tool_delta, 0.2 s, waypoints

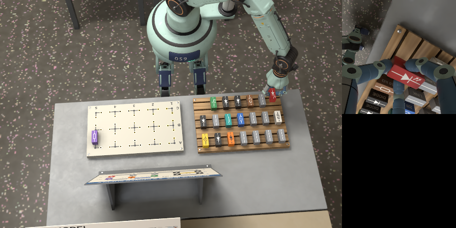R 426 1601 950, 0 100 0, 4 0 -100, 25, tips 0 -20 146, 17 10 146, -19 10 145. Base. Camera 2478, -1 89 46, 100 1 0

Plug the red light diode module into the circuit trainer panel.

R395512481500500542485t500505498i492496496m508497497 B499500500
